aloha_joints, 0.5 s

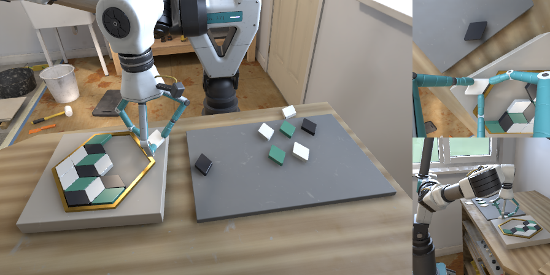R joints 147 53 -118 132 114 -80 131, 501 -192 31, 0 1 -100, 49 -87 0, 36, tips 0 -23 165, 22 12 167, -22 12 166. Torso joints 173. Base. Camera 994 -83 458, -77 1 -63, 5 100 -5
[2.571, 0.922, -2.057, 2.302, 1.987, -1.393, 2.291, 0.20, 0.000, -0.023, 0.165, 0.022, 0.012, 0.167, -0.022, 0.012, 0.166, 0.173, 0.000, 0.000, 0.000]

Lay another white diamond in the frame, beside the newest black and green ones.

[2.576, 1.184, -2.037, 2.295, 1.929, -1.587, 2.093, 0.12, 0.000, -0.017, 0.162, 0.012, 0.007, 0.162, -0.012, 0.007, 0.162, 0.173, 0.000, 0.000, 0.000]
